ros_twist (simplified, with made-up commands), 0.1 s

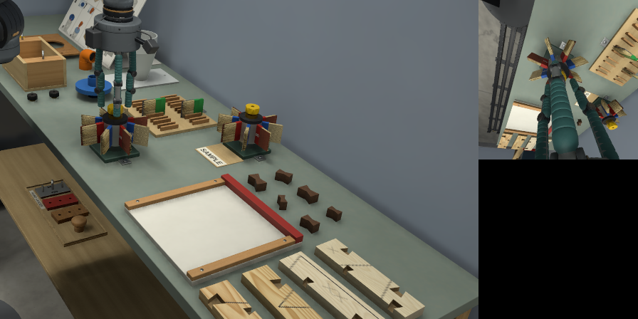R 416 -151 124, -1 0 -100, 35 94 -1, 55. Base. Camera -134 -1292 685, 56 68 -47, 81 -58 12

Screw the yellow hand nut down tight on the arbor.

twist: {linear: {x: 0.004, y: -0.008, z: 0.194}, angular: {x: -0.01, y: 0.00, z: 0.03}}
gripper: {position: 0.094}
cmd_vel: {linear: {x: 0.000, y: 0.000}, angular: {z: 0.00}}
